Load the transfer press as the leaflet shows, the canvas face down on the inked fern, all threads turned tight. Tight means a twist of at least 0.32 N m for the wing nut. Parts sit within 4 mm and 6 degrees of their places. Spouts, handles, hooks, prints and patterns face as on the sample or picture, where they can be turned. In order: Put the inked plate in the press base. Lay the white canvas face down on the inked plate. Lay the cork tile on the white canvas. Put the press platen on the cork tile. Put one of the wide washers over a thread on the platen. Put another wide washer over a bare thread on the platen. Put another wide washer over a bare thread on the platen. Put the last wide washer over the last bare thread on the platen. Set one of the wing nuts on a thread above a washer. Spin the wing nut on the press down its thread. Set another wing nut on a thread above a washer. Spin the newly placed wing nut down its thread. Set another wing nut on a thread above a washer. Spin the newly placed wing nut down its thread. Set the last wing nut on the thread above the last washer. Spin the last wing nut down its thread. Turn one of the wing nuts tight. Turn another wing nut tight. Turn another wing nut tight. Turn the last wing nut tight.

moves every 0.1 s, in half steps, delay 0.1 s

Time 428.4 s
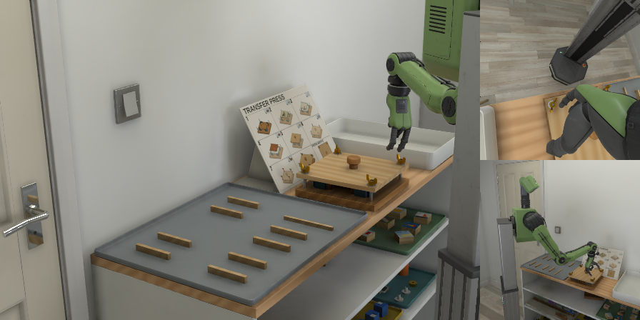C518 R605649763485578561510562422045t515508624i521596626m506540564r487593621e631609688

R500500500
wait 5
R517506514501502496500
R531514526502502493500
R531522526500502494500
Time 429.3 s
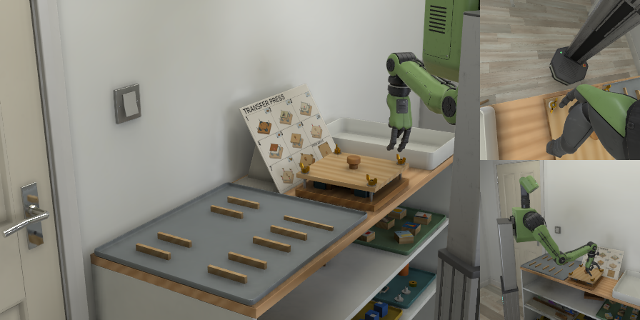C518 R607650765487578561510562422045t515508624i521596626m506540564r487593621e633608690

R522528516499504496500
R513532507499510498500
R506534500499518498500
R507528496497530499500
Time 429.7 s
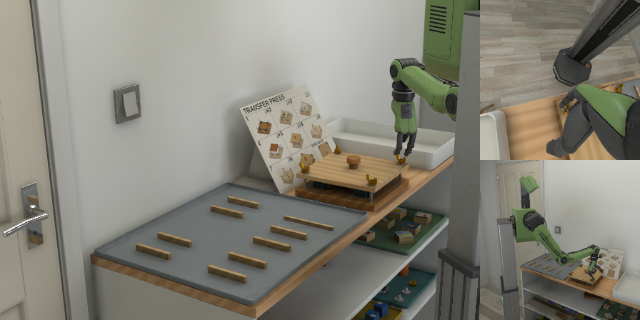C518 R612656768493579561508562422045t515508624i521596626m506540564r487593621e634607691

R511514495498546501500
R516504491500568500500
R519502486500586500500
R517500480500592500500
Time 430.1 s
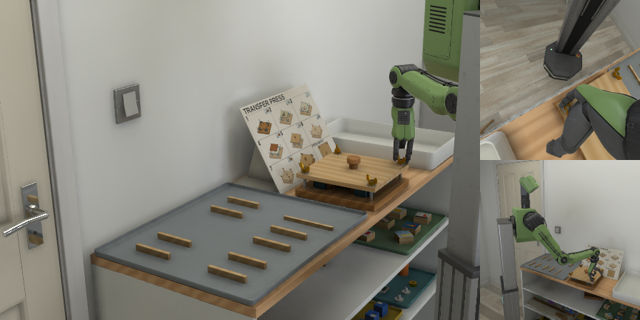C518 R616659766517579559476561424045t515508624i521596626m506540564r487593621e635607692

R512500477500594500500
R509500476500596500500i499501499r501499501
R505500475500596500500i499502499
R501500475501594502500i498503499
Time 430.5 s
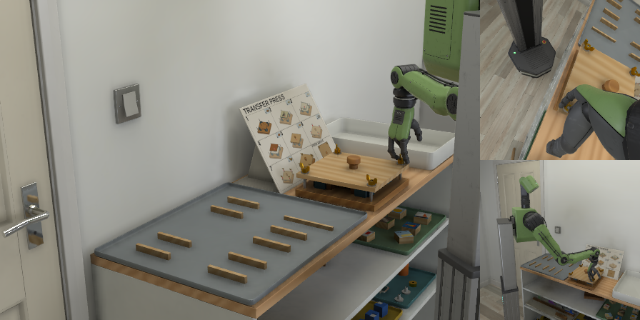C518 R620659761550579534433561457044t515508624i521595625m506540564r488593622e635607691

R496500474501594502500i498504499r501498501
R492500473501596502500r500499500
R488500476501596502500i499502500r499500499
R483500480499596503500i500500501r499501498
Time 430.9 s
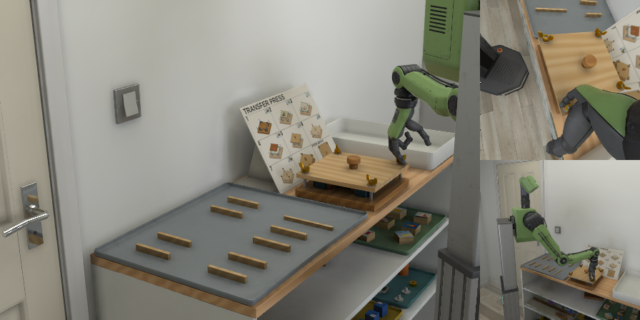C518 R619659753560580495421560510046t515508624i520597625m506540564r488592622e636608690

R480500483499594503500i501498501r499501499
R477500486501594502500i501496501r500501500
R476500489501596502500i501496501
R475500493499596503500i500497500
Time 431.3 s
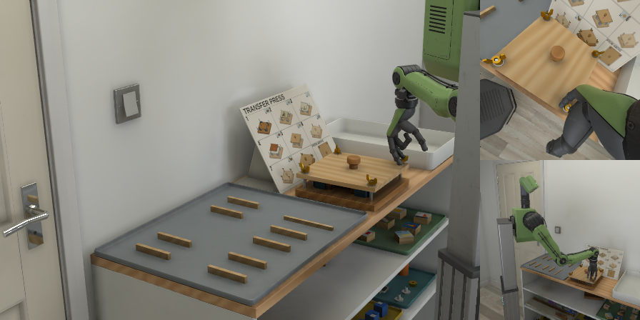C518 R615659748542581459444559558044t515508624i522594626m506540564r487593621e636609689

R476500497499590503500i499500499r501499501
R481500500501566502500i498505497r501498501
R487500500501540502500i497509497r501497501
R492502500500526500500i497512497
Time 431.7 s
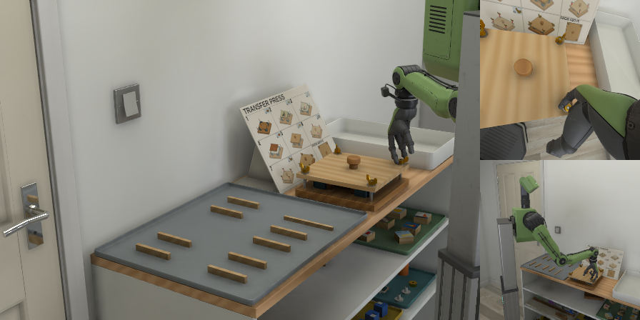C518 R609659747513581443482559579044t515508624i521593625m506540564r488592622e636609689

R494502502500522500500i498511498r500498500
R495500504500522500500i500504500r500499499
R495500504500522500500i502498502r499501499
R495500504500522500500i503492503r499502499
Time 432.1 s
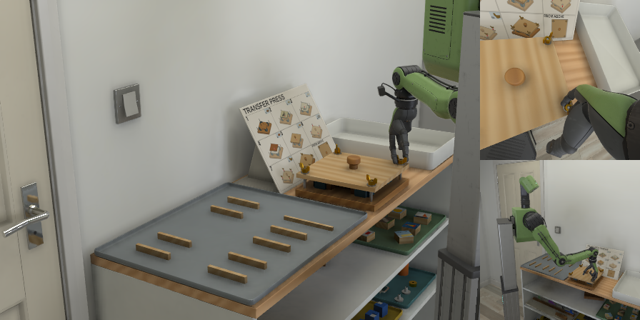C518 R607659747502581441495559581048t515508624i520602624m506540564r488591622e636609688

R495500504500520500500i502488503r500503500
R496500501500514500500i500493501r500501500
Ri499500499
Ri499504499
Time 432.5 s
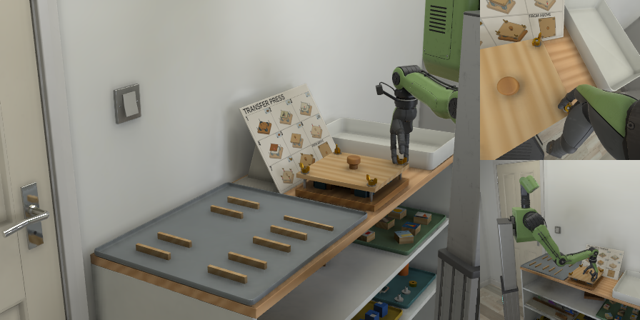C518 R606659748495581442505559581043t515508624i522591627m506540564r487593621e636609688

hold
hold
R498500501500508500500
R496500501500514500500
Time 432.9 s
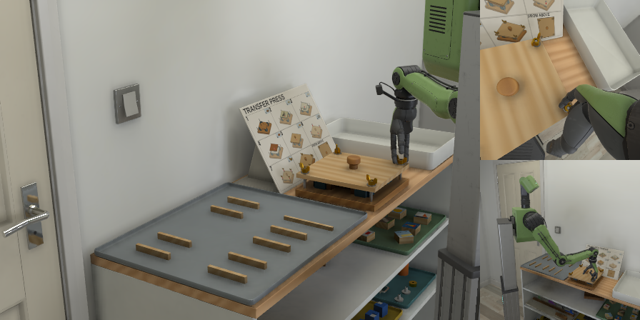C518 R606659748495581442505559581045t515508624i521595626m506540564r487593621e636609688

R496500501500518500500i500501499
R497500503500520500500i499501499
R497500503498520501500i498503498r501499501
R497500503498518501500i497506498r502497501
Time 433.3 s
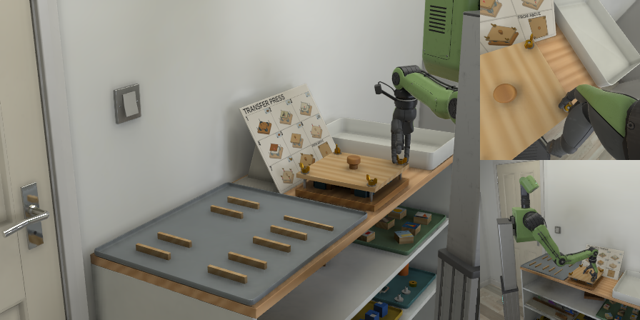C518 R604659748486581443517559579043t515508624i522592626m506540564r487595621e635609688

R497500505500520500500i496509498r502495501
R497500505500520500500i495513497r503492501
Ri494514497r504489501
R501502504500506500500i493516496r505485501
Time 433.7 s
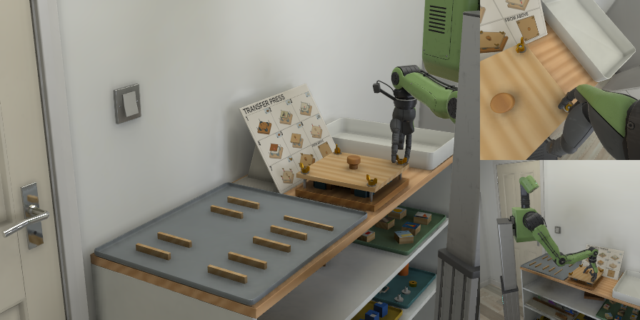C518 R603659749480580444525559577043t515508624i522592626m506540564r486596621e635609689

Ri492517495r506483500
Ri491517494r506482500
R503502501500498500500i491516495r507482500
R510502497500466500500
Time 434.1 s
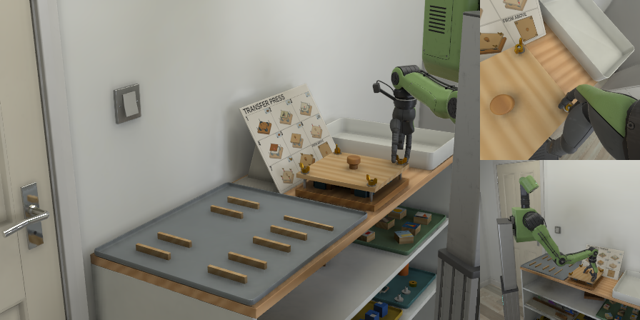C518 R604659749481581444523559577044t515508624i522593626m506540564r486596621e635609688

R519500492499434498500i491516495
R520496492499424498500i491512495r507483499
R519490494501430497500i493508496r505485499
R518478497502438499500i496505497r503488499
